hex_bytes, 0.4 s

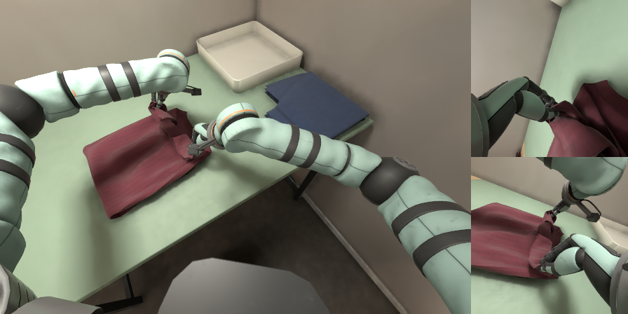R -117 412 277, -41 90 -16, -37 0 93, 0, tips 11 34 105, 18 41 105, 3 42 105. L -262 413 465, -43 89 -12, 43 9 -90, 0, tips 11 -29 105, 18 -42 105, 4 -42 107. Base. Camera 477, -3 85 53, 100 3 0

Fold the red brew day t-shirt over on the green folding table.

7ED8018077FFABA801FE48008008008008008008008008008138008067F654081AFFF800800800800800800800800800800800800
